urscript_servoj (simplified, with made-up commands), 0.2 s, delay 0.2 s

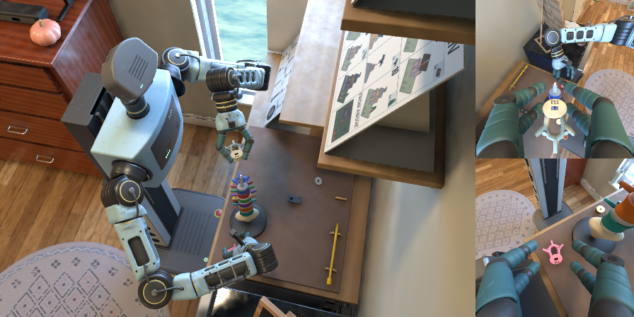R joints 46 53 -54 95 98 -105 -21, 370 -225 897, -51 30 -81, 50 87 0, 49, tips 19 -33 131, 19 32 131, -19 32 131, -19 -33 131. L joints 69 18 -40 131 73 -99 120, 352 -45 1186, 30 -63 -72, -91 -42 0, 25, tips 19 21 131, 19 -21 131, -19 -23 131, -19 24 132. Torso joints 713. Base. Camera 589 -631 2257, -19 47 -87, 97 24 -8
right: servoj([0.7952, 0.9184, -0.9381, 1.6664, 1.7140, -1.8370, -0.3650])
right: rq_move(143)
right: set_thumb([0.019, -0.033, 0.131])
right: set_index([0.019, 0.032, 0.131])
right: set_middle([-0.019, 0.032, 0.131])
right: set_ring([-0.019, -0.033, 0.131])
left: servoj([1.2044, 0.3140, -0.7068, 2.2818, 1.2809, -1.7256, 2.0912])
left: rq_move(198)
left: set_thumb([0.019, 0.021, 0.131])
left: set_index([0.019, -0.021, 0.131])
left: set_middle([-0.019, -0.023, 0.131])
left: set_ring([-0.019, 0.024, 0.132])
set_torso([0.713])
set_base([0.000, 0.000, 0.0000])

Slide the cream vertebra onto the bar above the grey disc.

right: servoj([0.7951, 0.9184, -0.9381, 1.6655, 1.7139, -1.8370, -0.3659])
right: set_index([0.019, 0.033, 0.131])
right: set_ring([-0.019, -0.032, 0.131])
left: servoj([1.2183, 0.2686, -0.7580, 2.2182, 1.2359, -1.6955, 2.0704])
left: rq_move(197)
left: set_middle([-0.019, 0.000, 0.123])
left: set_ring([-0.019, -0.001, 0.123])
set_base([0.000, 0.000, -0.0002])
